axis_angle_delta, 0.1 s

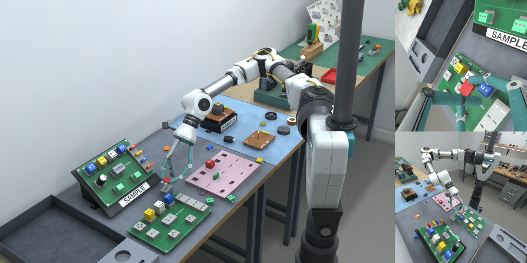R 533 -126 143, 35 61 -71, -35 -62 -71, 37, tips 0 32 176, 19 10 199, -18 10 199. Base. Camera 257 1153 1118, 11 -85 -52, -99 -11 -2

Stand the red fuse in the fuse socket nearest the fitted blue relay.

position: -0.1 -0.1 -4.3; rotation: -0.19 -0.52 -0.83 0.2; gripper: 2.2; thumb: 0.0 0.0 0.0; index: -1.3 -0.1 -0.4; middle: 1.2 -0.2 -0.3
